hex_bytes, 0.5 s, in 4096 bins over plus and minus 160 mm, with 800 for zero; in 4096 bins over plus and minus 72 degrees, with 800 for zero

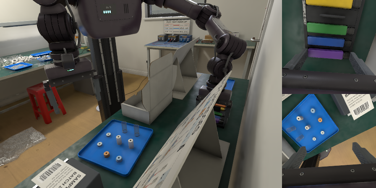R -200 228 414, 0 100 0, -85 0 -53, 110. L 267 402 549, -2 100 -5, 82 -1 -57, 99. Base. Camera 1232, -3 46 89, 100 6 0

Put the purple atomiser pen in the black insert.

8008008008008008000008067F884580D8498022E4800800800
